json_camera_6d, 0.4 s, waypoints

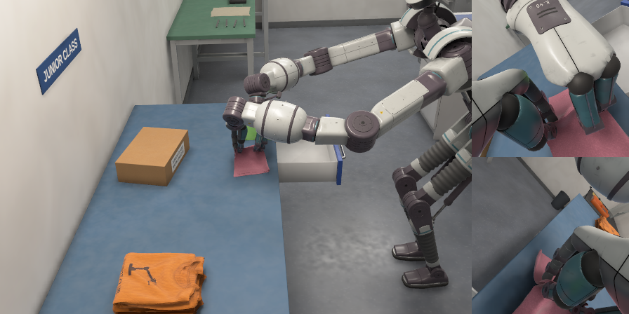R 91 -42 2090, -14 88 45, 13 47 -87, 1, tips 22 47 152, 30 67 154, 6 70 154. L 15 -35 2083, 4 86 51, 13 50 -86, 0, tips 21 -51 151, 29 -68 154, 6 -65 152. Base. Camera 1892, -4 -86 -51
{"right": {"position": [0.091, -0.042, 2.090], "rotation": [0.981, 0.060, 0.183, 0.134, 0.471, -0.872], "gripper": 0.001, "thumb": [0.022, 0.047, 0.152], "index": [0.030, 0.067, 0.154], "middle": [0.006, 0.070, 0.154]}, "left": {"position": [0.015, -0.035, 2.083], "rotation": [0.991, -0.097, 0.090, 0.126, 0.502, -0.855], "gripper": 0.000, "thumb": [0.021, -0.051, 0.151], "index": [0.029, -0.068, 0.154], "middle": [0.006, -0.065, 0.152]}, "base": [0.000, 0.000, 0.000]}

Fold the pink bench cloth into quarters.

{"right": {"position": [0.091, -0.061, 2.079], "rotation": [0.981, 0.059, 0.183, 0.134, 0.471, -0.872], "gripper": 0.000, "thumb": [0.023, 0.055, 0.150], "index": [0.029, 0.061, 0.152], "middle": [0.006, 0.065, 0.152]}, "left": {"position": [0.015, -0.054, 2.073], "rotation": [0.991, -0.098, 0.088, 0.126, 0.504, -0.854], "gripper": 0.000, "thumb": [0.024, -0.070, 0.143], "index": [0.029, -0.053, 0.148], "middle": [0.007, -0.061, 0.150]}, "base": [0.000, 0.000, 0.000]}
